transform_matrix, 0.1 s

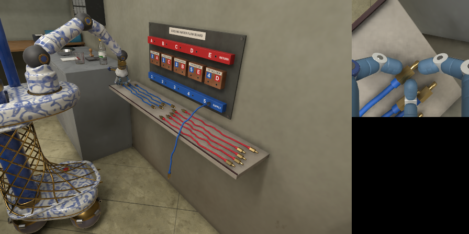R 594 256 778, 7 37 -92, 92 34 21, 23, tips 0 -20 132, 17 10 133, -17 10 132. Base. Camera -50 -1236 1314, 56 69 -46, 79 -61 4
matrix: -0.394 0.917 0.067 0.594 0.861 0.343 0.375 0.256 0.321 0.205 -0.925 0.778; gripper: 0.023; thumb: 0.000 -0.020 0.132; index: 0.017 0.010 0.133; middle: -0.017 0.010 0.132
base: 0.000 0.000 0.000

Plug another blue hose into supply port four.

matrix: -0.410 0.910 0.061 0.583 0.851 0.357 0.384 0.258 0.328 0.209 -0.921 0.777; gripper: 0.024; thumb: 0.000 -0.020 0.133; middle: -0.018 0.010 0.133
